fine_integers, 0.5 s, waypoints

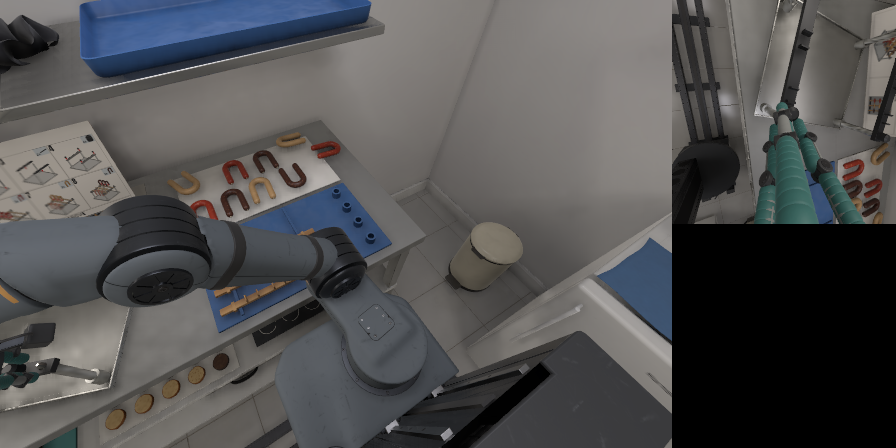R 305 530 194, 29 26 -92, 68 62 39, 24. Base. Camera 4 132 667, 51 -30 -81, -50 -87 0
30495,53002,19371,11866,26745,5409,2426,0,0,0

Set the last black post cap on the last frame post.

30595,51298,18761,11962,26991,4795,1513,2,-6,0
